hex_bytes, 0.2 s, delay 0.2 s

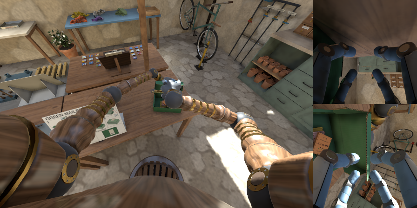R 97 540 510, 7 58 81, 74 -58 34, 40, tips 0 -30 179, 29 0 179, 0 29 179, -30 0 179. L 179 775 692, 74 67 -9, -39 53 75, 60, tips 0 40 179, 39 0 179, 0 -40 178, -39 0 179. Base. Camera 1627, 0 83 56, 100 0 0

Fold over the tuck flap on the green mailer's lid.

84F84C82D9626B2803BC78007E580081D8007FF80081D8007DE8007FF8018037FE800800800B19800800800800800800800800800800800800800800800
